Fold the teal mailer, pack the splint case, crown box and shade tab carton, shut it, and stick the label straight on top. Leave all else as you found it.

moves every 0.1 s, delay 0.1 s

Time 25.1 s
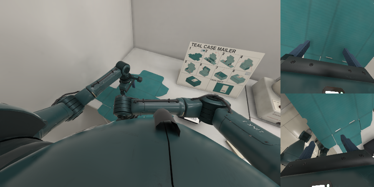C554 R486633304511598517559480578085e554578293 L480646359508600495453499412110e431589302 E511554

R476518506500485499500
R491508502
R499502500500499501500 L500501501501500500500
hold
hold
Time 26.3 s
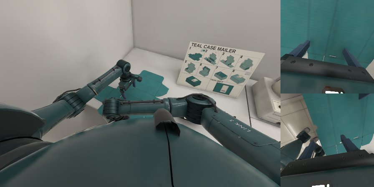C554 R480638306510598518547479586085e548578292 L481646359508600496451500413110e431590302 E511554

R500509500 L500511499
R500519499 L501522498
R500524499500499500500 L501525497500499500500
R501521499 L500517499
R501513499 L500509500
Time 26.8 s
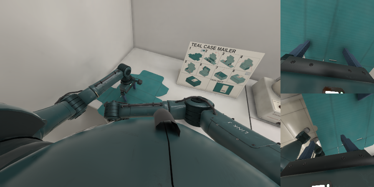C554 R480644306510598518547479586085e547580291 L481653358508600496452500412110e432591301 E511554

R500506500
hold
hold
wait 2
R500500502
hold
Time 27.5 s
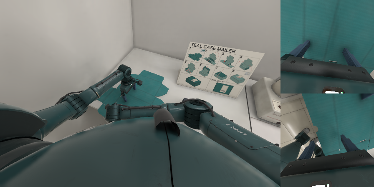C554 R480648306510598518547479586085e547581290 L481653358507600496452500412110e433591301 E511554

R500500502
hold
hold
hold
R502513502 L500509500
R504524505e500504497 L500511500
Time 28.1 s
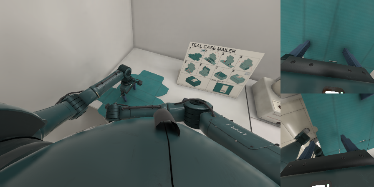C554 R480649306510598519547479586085e547582290 L481653358507600496452500412110e433591301 E511554

R507520509
R506506512
R505494510499499501500
R503487506498499501500
R505483506497500501500
